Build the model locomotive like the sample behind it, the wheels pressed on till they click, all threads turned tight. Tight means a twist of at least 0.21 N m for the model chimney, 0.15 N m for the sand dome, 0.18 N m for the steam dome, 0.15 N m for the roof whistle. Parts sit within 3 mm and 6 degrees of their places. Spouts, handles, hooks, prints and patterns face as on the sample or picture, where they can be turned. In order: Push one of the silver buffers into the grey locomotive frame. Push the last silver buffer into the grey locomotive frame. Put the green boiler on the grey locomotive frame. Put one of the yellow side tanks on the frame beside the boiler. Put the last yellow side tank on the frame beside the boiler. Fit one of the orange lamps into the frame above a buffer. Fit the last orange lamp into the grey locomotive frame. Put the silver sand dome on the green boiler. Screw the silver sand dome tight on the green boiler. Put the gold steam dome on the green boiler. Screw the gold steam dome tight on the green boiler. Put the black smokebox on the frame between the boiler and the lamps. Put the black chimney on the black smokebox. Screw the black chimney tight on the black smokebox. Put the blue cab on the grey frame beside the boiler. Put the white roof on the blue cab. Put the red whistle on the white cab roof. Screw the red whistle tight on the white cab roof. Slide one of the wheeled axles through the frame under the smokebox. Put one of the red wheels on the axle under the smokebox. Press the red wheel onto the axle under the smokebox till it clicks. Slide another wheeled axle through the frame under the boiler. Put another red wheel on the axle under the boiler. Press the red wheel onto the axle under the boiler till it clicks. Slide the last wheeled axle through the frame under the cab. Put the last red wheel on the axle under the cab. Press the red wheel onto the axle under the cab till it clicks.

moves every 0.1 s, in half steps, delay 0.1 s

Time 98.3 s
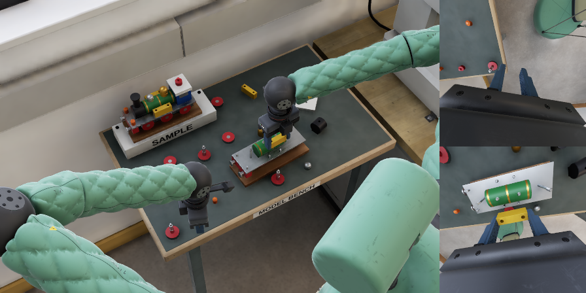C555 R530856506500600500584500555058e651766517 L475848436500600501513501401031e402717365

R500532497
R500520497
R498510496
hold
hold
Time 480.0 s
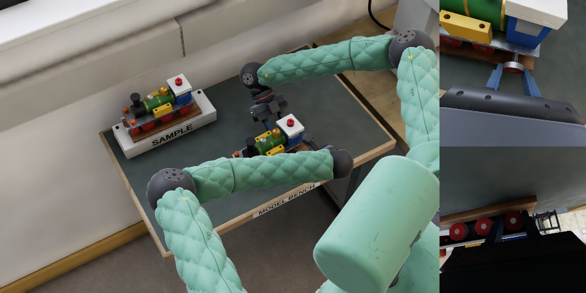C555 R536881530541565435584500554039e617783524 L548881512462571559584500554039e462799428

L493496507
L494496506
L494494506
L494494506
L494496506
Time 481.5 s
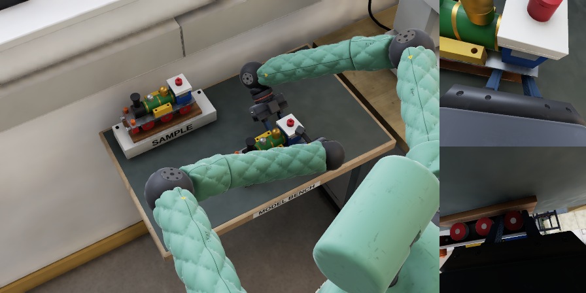C555 R536881531541565436585500553039e617783524 L543881519462571559584500554039e461798428

R500496497500500500500 L500496497
hold
hold
hold
hold
hold
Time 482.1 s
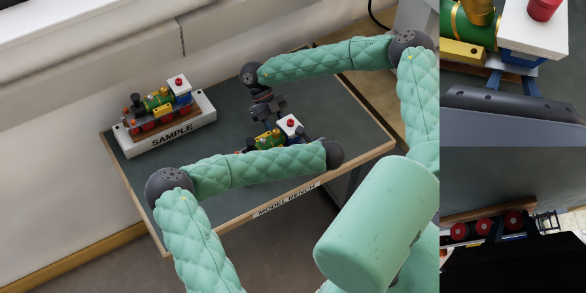C555 R536881531541565435584500553039e617783524 L543881519462571559584500554039e461798428

R500496497500500500510 L500496497500500500510
R500496497500500500506 L500496497500500500506
hold
hold
hold
R497496503 L503496491
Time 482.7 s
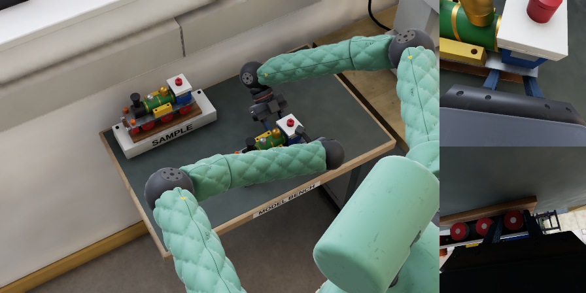C555 R536881531540565435585501553045e617783524 L543881519462571559584500554045e461798428

R492496509 L507496487
R490496510 L508498483
R493496510500500500460 L509498481
R497496506500500500460 L508496483
R499496499501500499460 L507496487
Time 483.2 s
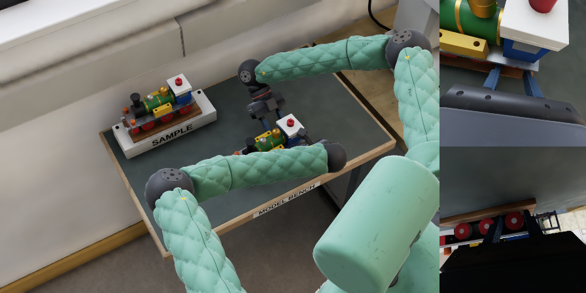C555 R534881533540565435585501553045e615783524 L545881516462571559584500554045e461799428

R500496497503500500469
R500496497
R500496497500500500500 L500496497
L500496497500500500460
L500496497500500500460
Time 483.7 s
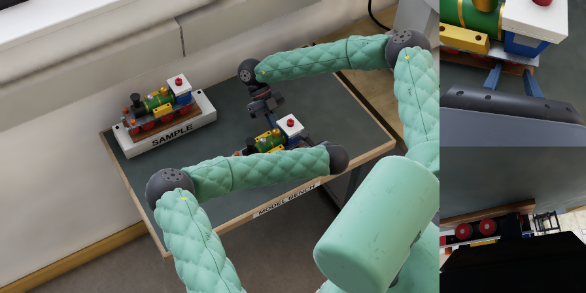C555 R534881534541565436584500553000e614783524 L546881515462571559584500554045e461799428

L500496497500500500460
L500496497500500500463
hold
hold
hold
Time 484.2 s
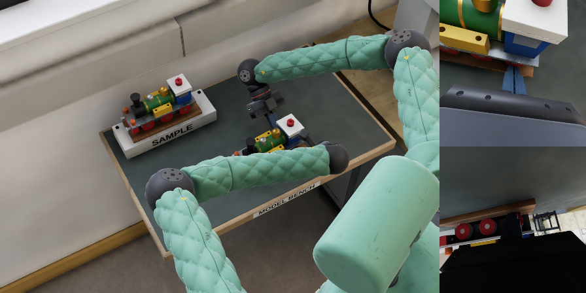C555 R534881533541565436584500554000e614783524 L546881515462571559584500554000e461799428

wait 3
R501496496
R503496494 L500496500
R503496491 L499496501
R503496491 L497496503
R503496491 L496498502
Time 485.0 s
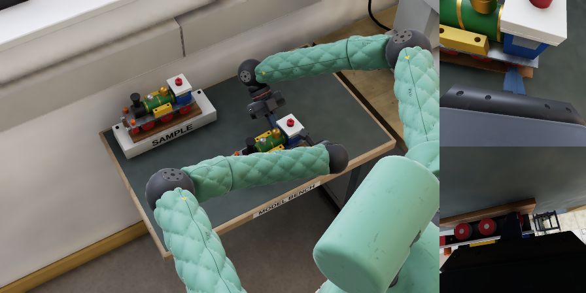C555 R535881533541565436584500554000e615783524 L546881516462571559584500554000e461799428

R504498493 L496498502
R505498491 L496496502
R505496491 L496496504
R505496489 L494496506
hold
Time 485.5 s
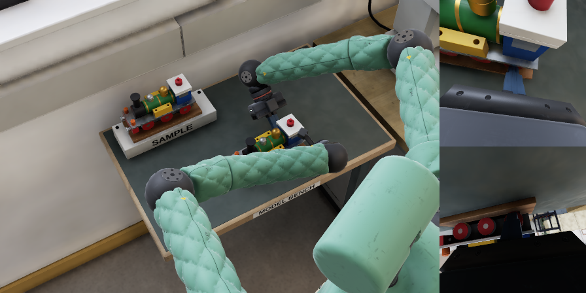C555 R535881532540565436585500553000e616783524 L545881516462571559584500554000e461799428

R500498497 L498496496
hold
hold
hold
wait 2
R504498493 L496498502
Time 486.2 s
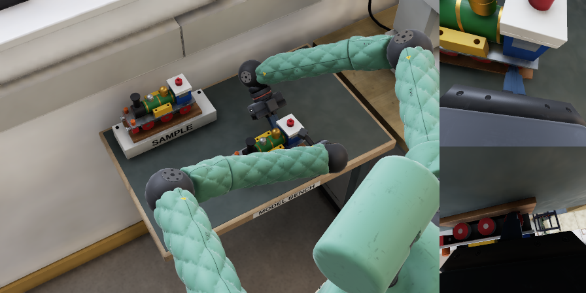C555 R535881532541565436584500554000e616783524 L545881516462571559584500554000e461799428

R505498489 L494498506
R508500483 L490498510
R511500480 L488498513
R512502478 L482498516
R513504474 L481498520
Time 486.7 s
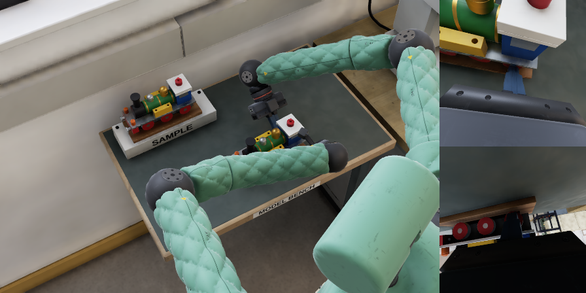C555 R535881532540566436585500553000e617783524 L546881516463572559585500553000e461799428

R513504471 L479500522
R515506470 L477500522
R516506468 L475500523
R519506468
hold
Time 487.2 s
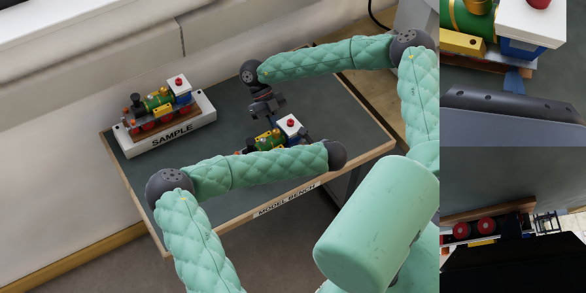C555 R535881532539567437585500553000e617783524 L546882517464573558585500553000e461799428

hold
R518508467
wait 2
R515508473 L478498518
R511506480 L482496510
R507504484 L486496506
R503502489 L492498503
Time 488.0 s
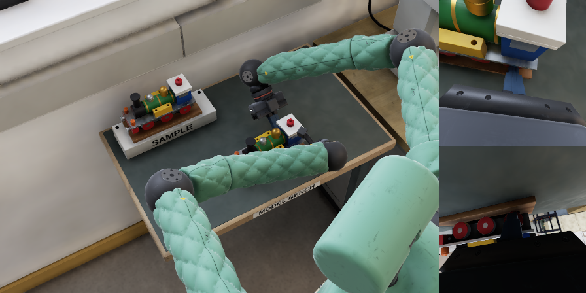C555 R535881532540567437585500553000e617783524 L545881516463573558585500553000e461799428

R503500491 L493498502
R501498496 L497498500
L497496500
hold
hold
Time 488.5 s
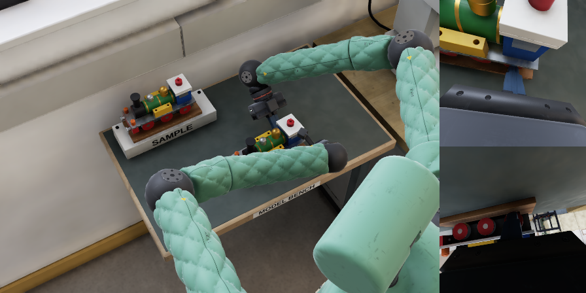C555 R535881532540565436585500553000e616783524 L545881516462571559584500554000e461799428

R501498493500500500510 L499496499501500501510
hold
hold
R501496496
R500494500 L500496494
R493490507 L505492486
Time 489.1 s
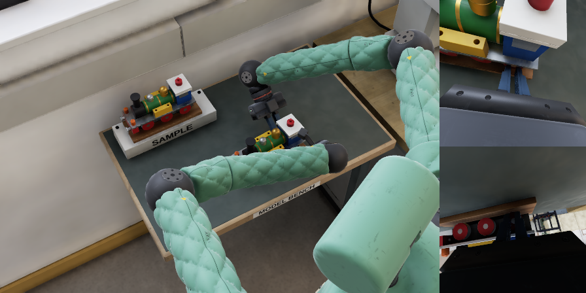C555 R535881532540565436585500553010e616783524 L545881516462571559584500554010e461799428

R485482522 L516484474
R477474536 L526472461
R480460544500500500540 L534460458500500500540
R490444548500500500540 L542444465500500500540
R503434547500500500540 L545436473500500500540
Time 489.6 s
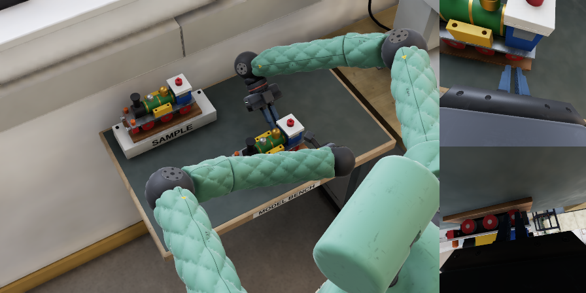C555 R531877539540565436585500553016e612783525 L550876510462571559584500554010e462797428

R507432542500500500540e473480505 L545434479500498500540
R505440535500500500529 L539442482500500500535
R501454525 L527456487500500500500
R500474514 L512474490
R499482507 L508484494
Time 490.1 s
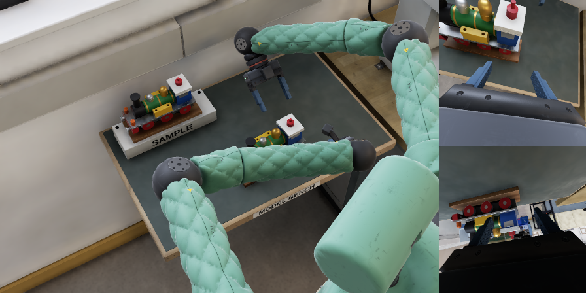C555 R532862550540565435585501553085e611776525 L560862505462571559584500554084e466792431

R501490501 L504490496
R501494499
hold
hold
hold
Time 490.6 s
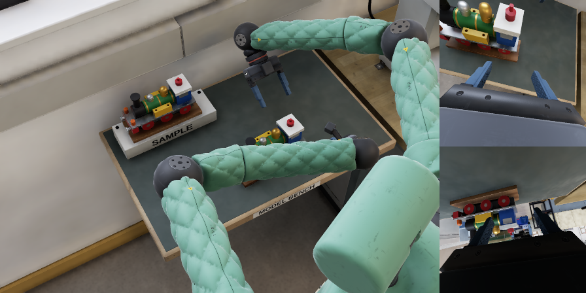C555 R532860551540565435585501553085e611775525 L561860505462571559584500554084e467791432

hold
hold
hold
hold
hold
